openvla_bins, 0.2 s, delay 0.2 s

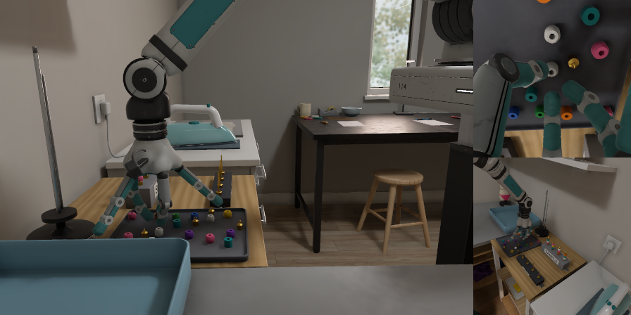R -151 109 680, 2 97 24, -53 -19 83, 22, tips 0 -19 147, 112 -36 130, 11 15 146, -11 15 147, -113 -36 129. Base. Camera 313, -2 -97 -24

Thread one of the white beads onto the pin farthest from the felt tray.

129 134 130 128 128 128 23 128 131 128 128 128 128 126 125 128 130 125 128 128 128 128 128 128 128
